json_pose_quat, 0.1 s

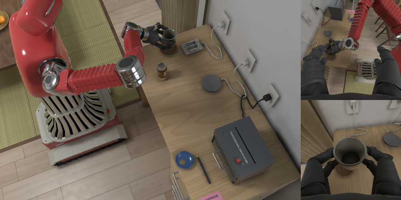R 651 -111 862, 81 -5 -58, -9 -100 -4, 51, tips 19 -35 147, 18 32 146, -18 33 146, -18 -36 146. L 463 19 1152, 3 -74 -67, -99 -9 5, 126, tips 18 74 147, 18 -74 147, -18 -74 147, -18 74 147. Camera 276 -1020 2160, 11 43 -90, 93 -36 -6
{"right": {"position": [0.651, -0.111, 0.862], "rotation": [0.001, 0.889, -0.049, 0.456], "gripper": 0.051, "thumb": [0.019, -0.035, 0.147], "index": [0.018, 0.032, 0.146], "middle": [-0.018, 0.033, 0.146], "ring": [-0.018, -0.036, 0.146]}, "left": {"position": [0.463, 0.019, 1.152], "rotation": [0.289, 0.682, -0.610, 0.283], "gripper": 0.126, "thumb": [0.018, 0.074, 0.147], "index": [0.018, -0.074, 0.147], "middle": [-0.018, -0.074, 0.147], "ring": [-0.018, 0.074, 0.147]}}

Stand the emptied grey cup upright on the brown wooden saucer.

{"right": {"position": [0.657, -0.083, 0.823], "rotation": [0.008, 0.889, -0.037, 0.457], "gripper": 0.037, "thumb": [0.018, -0.024, 0.144], "index": [0.018, 0.015, 0.142], "middle": [-0.018, 0.015, 0.142], "ring": [-0.018, -0.020, 0.143]}, "left": {"position": [0.462, 0.018, 1.153], "rotation": [0.288, 0.681, -0.610, 0.284]}}
